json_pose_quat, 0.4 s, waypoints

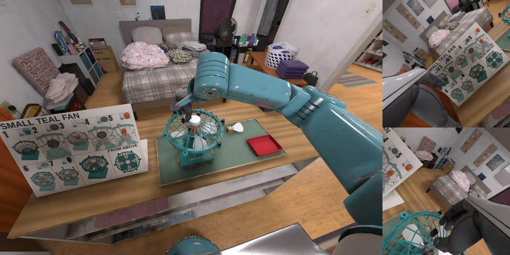R 512 -85 249, 8 2 -100, 98 19 8, 25, tips 15 25 124, 24 64 125, 6 64 125. L 300 427 317, 0 0 -100, -100 0 0, 96, tips 15 12 123, 21 -106 124, 4 -106 125. Base. Head -14 46. Camera 160 -20 549, 68 -17 -72, -25 -97 0
{"right": {"position": [0.512, -0.085, 0.249], "rotation": [0.027, 0.635, 0.771, 0.032], "gripper": 0.025, "thumb": [0.015, 0.025, 0.124], "index": [0.024, 0.064, 0.125], "middle": [0.006, 0.064, 0.125]}, "left": {"position": [0.300, 0.427, 0.317], "rotation": [0.000, 0.707, -0.707, 0.000], "gripper": 0.096, "thumb": [0.015, 0.012, 0.123], "index": [0.021, -0.106, 0.124], "middle": [0.004, -0.106, 0.125]}, "base": [0.000, 0.000, 0.000], "head": [-0.250, 0.799]}

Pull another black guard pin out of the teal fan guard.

{"right": {"position": [0.507, -0.241, 0.244], "rotation": [0.035, 0.775, 0.631, 0.027], "gripper": 0.020, "thumb": [0.015, 0.030, 0.125], "middle": [0.007, 0.064, 0.125]}}
